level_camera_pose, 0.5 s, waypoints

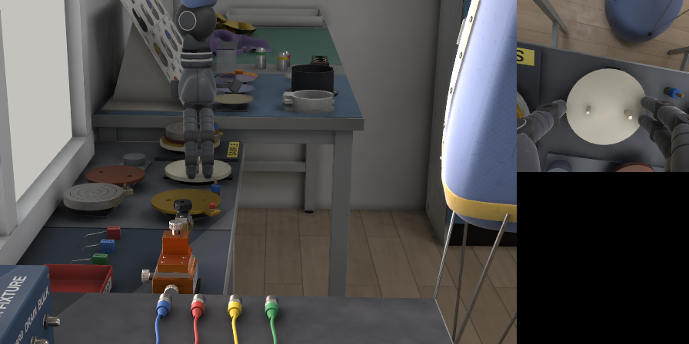R -110 478 1579, 2 99 -11, 8 -11 -99, 108, tips 0 -65 177, 15 66 179, -15 66 179. Camera 512, 0 30 95, 100 -1 0
R473619645502599489508489401108t500500500i500500500m500500500

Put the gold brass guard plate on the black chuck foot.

R473620645502599489508489401135t500486499i500513499m500513499
